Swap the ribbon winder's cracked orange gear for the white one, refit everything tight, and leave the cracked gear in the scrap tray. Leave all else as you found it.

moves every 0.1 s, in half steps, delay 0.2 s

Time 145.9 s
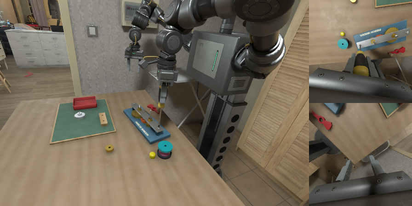C528 R474574492500600500400500506052e488481548 L514568385500600500494500600029e554480341

L503496502502610501500e505490503
L503500502500616500500
L503500500500616500500
L501500498499618502500e505492503
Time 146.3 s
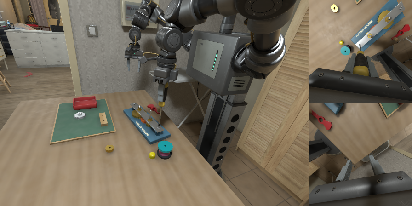C528 R474573492499600500400499506052e488481548 L514567385500600500556500583029e555478342

L501500498499618502500
L501500498500618500500e505490503
L503498500500618500500
L501498498500618500500
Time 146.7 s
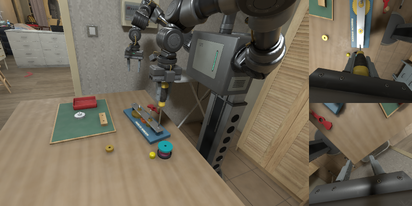C528 R474573492500600500400500506052e488481548 L514567385500600500598500518029e556477343

L501500498500620500500e505490503
L500500497500618500500
L500500497502618501500
L498500499502618501500e505492503
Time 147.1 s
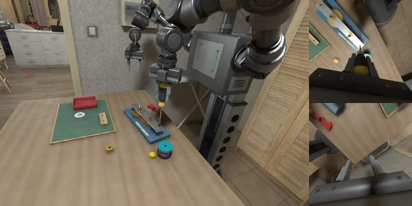C528 R474574492500600500400500506052e488481548 L515567384500600500582500442029e556476343

L498500499500618500500
L498498499499620502500
L500498500499618502500
L500498500502620501500e504490505
